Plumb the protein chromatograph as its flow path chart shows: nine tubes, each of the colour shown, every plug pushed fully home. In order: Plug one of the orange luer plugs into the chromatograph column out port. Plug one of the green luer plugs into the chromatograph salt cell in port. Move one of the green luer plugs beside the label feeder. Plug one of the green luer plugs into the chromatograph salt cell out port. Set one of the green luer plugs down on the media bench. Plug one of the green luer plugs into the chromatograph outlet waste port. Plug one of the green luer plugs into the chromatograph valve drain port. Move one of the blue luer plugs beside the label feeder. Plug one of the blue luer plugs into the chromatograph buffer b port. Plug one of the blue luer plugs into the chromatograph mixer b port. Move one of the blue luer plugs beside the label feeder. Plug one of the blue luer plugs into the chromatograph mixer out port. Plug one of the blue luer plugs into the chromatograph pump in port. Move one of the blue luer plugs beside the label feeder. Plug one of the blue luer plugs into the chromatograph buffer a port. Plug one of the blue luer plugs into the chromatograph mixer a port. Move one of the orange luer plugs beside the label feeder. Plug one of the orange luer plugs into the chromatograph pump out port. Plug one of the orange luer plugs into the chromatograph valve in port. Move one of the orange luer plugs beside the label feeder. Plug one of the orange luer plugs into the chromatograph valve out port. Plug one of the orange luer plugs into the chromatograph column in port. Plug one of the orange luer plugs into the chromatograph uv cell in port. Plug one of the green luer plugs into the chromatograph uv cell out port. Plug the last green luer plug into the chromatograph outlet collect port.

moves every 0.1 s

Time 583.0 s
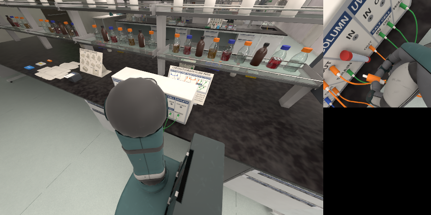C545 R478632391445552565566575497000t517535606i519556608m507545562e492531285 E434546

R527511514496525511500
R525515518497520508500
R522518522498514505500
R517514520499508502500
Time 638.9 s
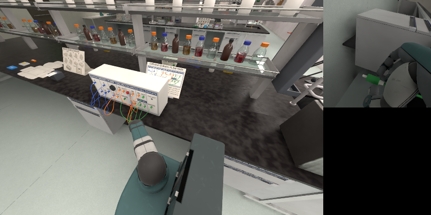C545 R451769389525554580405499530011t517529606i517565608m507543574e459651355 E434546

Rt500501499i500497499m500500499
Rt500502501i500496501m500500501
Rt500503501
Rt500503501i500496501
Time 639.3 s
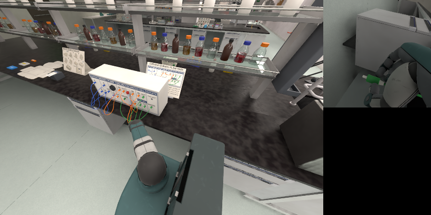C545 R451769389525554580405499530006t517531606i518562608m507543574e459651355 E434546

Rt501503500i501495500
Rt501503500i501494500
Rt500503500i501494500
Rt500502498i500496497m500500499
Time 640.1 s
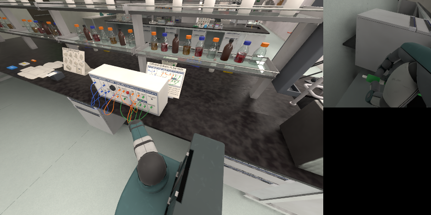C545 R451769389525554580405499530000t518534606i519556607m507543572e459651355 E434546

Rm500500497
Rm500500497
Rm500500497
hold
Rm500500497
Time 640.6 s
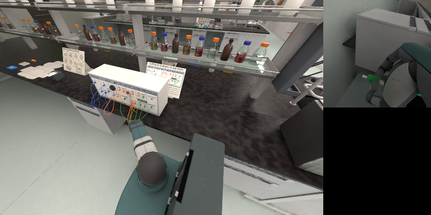C545 R451769389525554580405499530000t518535606i519556608m507543566e459651355 E434546

hold
Rm500500497
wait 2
R497488494497502505500m500501499
R494475487493504510500
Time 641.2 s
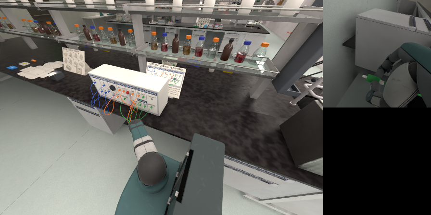C545 R450768388524556579405497531000t518535606i519556608m507544563e459649355 E434546

R491464483490505514500
R489457482488507516500
R487451484487508517500
R485448488487508517500
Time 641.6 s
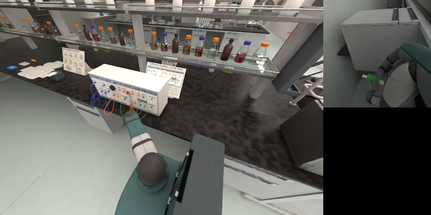C545 R446753381518571568410484540001t518535606i519556608m507544563e453630358 E434546

R484446492487508516500
R484447494487509515500
R484447495487509515500
R483447494487509515500
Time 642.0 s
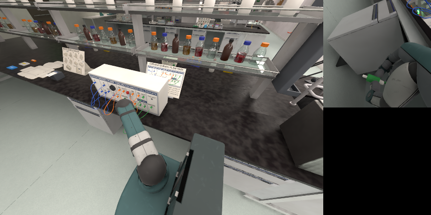C545 R438728377505587549422473556001t518535606i519556608m507544563e449603356 E434546

R483447494487510515500
R484447494486510514500
R484447494486510514500
R484448494487510513500
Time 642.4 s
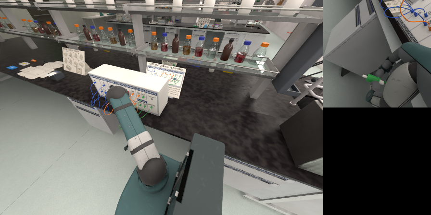C545 R431706373491595531438471573001t518535606i519556608m507544563e451576347 E434546

R483448495487510513500
R483448495486511513500
R483448495486511513500
R484449496486512513500
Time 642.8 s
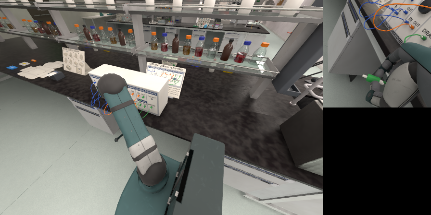C545 R425687371479596516453475585001t518535606i519556608m507544563e459553330 E434546

R489450498485515513500
R495453499484517514500
R501458501484519514500
R506463503485521513500
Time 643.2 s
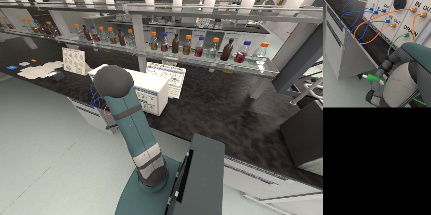C545 R420664369459591501482491598000t518535606i519556608m507544563e471539313 E434546

R510468505485521513500
R513472506486522512500
R516475507487523512500
R518476507487523512500
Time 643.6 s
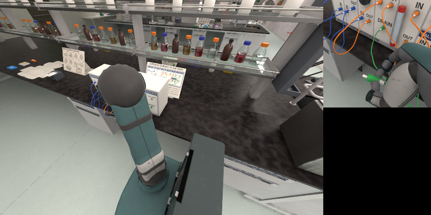C545 R425651371442582499515512598000t518535606i519556608m507544563e481534301 E434546

R519477505488523512500
R520477505488523512500
R521478505488524512500
R521478505489524512500
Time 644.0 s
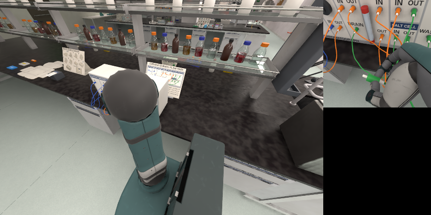C545 R431642373430572506540532586000t518535606i519556608m507544563e488532291 E434546

R522481505489524511500
R523483506489524511500
R524487508490525511500
R525490509491525511500
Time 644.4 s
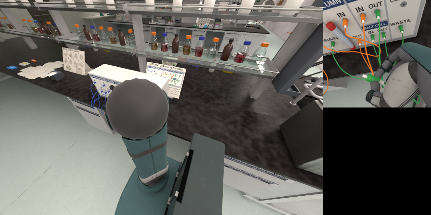C545 R441633376424560524561555557000t518535606i519556608m507544563e492531282 E434546

R526493511491525510500
R528496514492526510500
R529500517492526510500
R530504518493526510500
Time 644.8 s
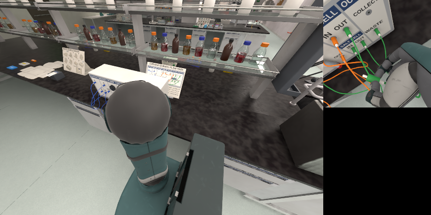C545 R452630383428552546567570524000t518535606i519556608m507544563e492531282 E434546

R532506520493526510500
R533508521494527510500
R533508523494527510500
R532510524494526509500
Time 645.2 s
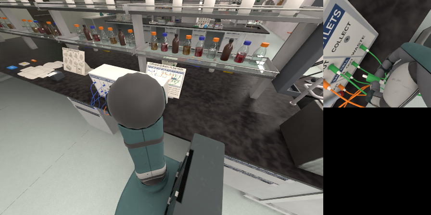C545 R465633392443548567558581492000t518535606i519556608m507544563e491531289 E434546

R528514526496521507500
R524518527498515504500
R517514523499508502500
R511507517500504500500
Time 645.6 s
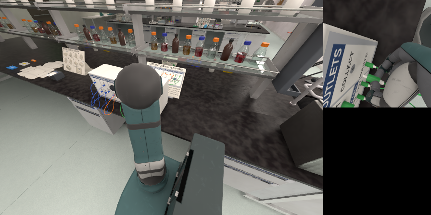C545 R475640403456548576548584475000t518535606i519556608m507544563e489533302 E434546

R507502509500502500500
hold
hold
hold
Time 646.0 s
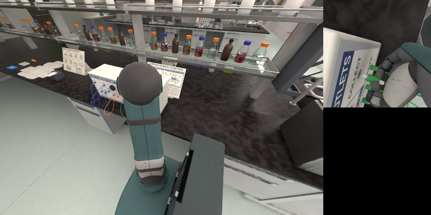C545 R477640406457548577548584475000t518535606i519556608m507544563e490534304 E434546

hold
hold
hold
R501500502500498499500
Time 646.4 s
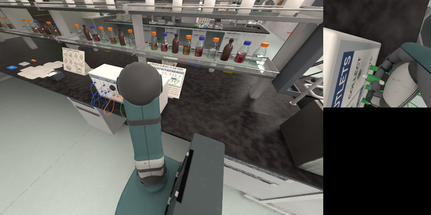C545 R477640406457548577548584475000t518535606i519556608m507544563e490534304 E434546

R502501503499497498500
R502501503
R501500503
R501500502
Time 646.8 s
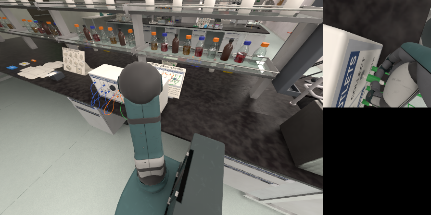C545 R477640407456549575550583475000t518535606i519556608m507544563e490534306 E434546

R501500502
R501500502
R501500503
hold
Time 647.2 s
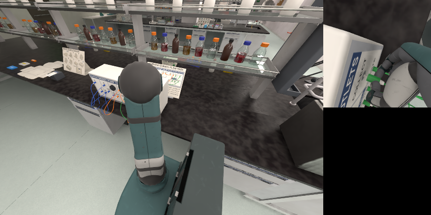C545 R478641408456549575550583475000t517535606i519556608m507544563e490534306 E434546

hold
hold
hold
hold
hold
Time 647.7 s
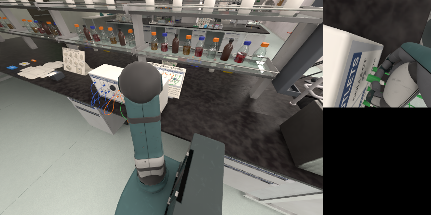C545 R478641408457549575550583475000t517535606i519556608m507544563e490534307 E434546

R501499503
R501499504
R501499506500500500500
R501499507
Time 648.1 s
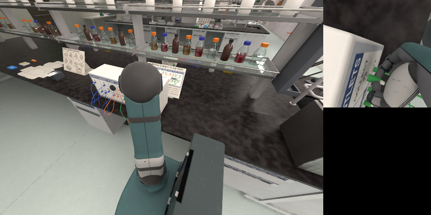C545 R478640408457549575550583475000t516535605i519556608m507544563e490534307 E434546

R502499507
R502499508
R502499509500499500500
R501500509
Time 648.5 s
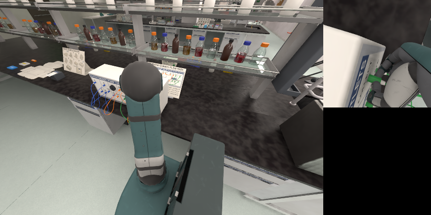C545 R479640410457550575551582475000t516535605i519556608m507544563e490535308 E434546

R500500507500500500500
hold
hold
R500500504
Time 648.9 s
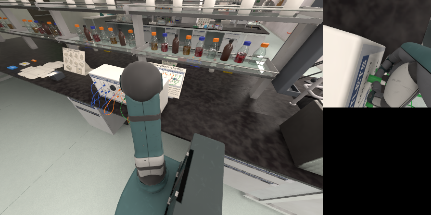C545 R479640410457550575551582474000t516535605i519556608m507544563e490535309 E434546

R499499502500499500500t503513493i503487492
Rt501505498i501495498
R499500502t500499500i500501500
R499500502t500496500i500503500
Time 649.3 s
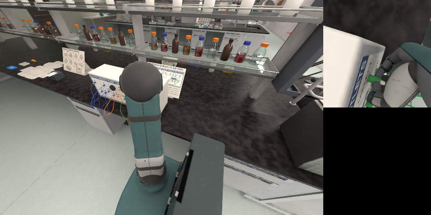C545 R479640410457550575551582475001t516534606i518558608m507544563e490535308 E434546

Rt500494500i500504499
Rt500492500i499509499m500499505
Rt501496501m500499506
Rt501499501i499504500m500500506
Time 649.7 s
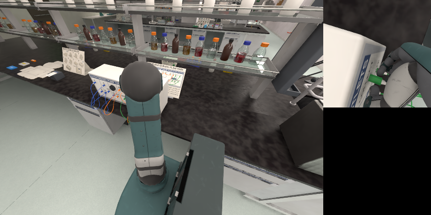C545 R478640410457550575551582475012t516527606i518566607m507543568e490535308 E434546

Rm500500506
Rt501501500m500500505
hold
R501498496m499500502
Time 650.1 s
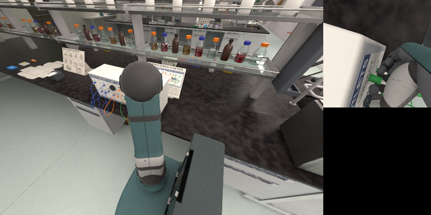C545 R478640410456550575551582475011t517528606i517566607m507543573e490535308 E434546

R502496492
R503493483
R502490476
R495484471502495498500
